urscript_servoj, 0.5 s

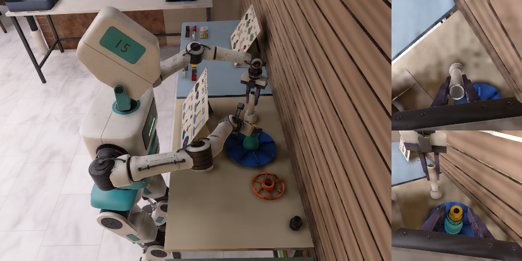R joints 94 -12 -114 67 -117 27 -127, 556 269 159, 46 61 -64, 80 -60 0, 68. L joints 99 50 -115 51 -74 79 -113, 558 492 131, 0 0 -100, 93 -37 0, 36. Torso joints 332. Base. Camera 446 -817 1212, -11 70 -71, 99 11 -5
servoj([1.6383, -0.2122, -1.9910, 1.1721, -2.0473, 0.4702, -2.2158]) # right
rq_move(120) # right
servoj([1.7196, 0.8656, -2.0091, 0.8905, -1.2884, 1.3867, -1.9776]) # left
rq_move(184) # left
set_torso([0.332])
set_base([0.000, 0.000, 0.0000])

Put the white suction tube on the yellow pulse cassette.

servoj([1.5433, -0.0923, -1.9587, 1.3544, -2.4386, 0.5182, -1.9586]) # right
rq_move(86) # right
servoj([1.8826, 0.8579, -2.0575, 0.9969, -1.2646, 1.4784, -1.6545]) # left
rq_move(204) # left
set_base([0.000, 0.000, 0.0002])
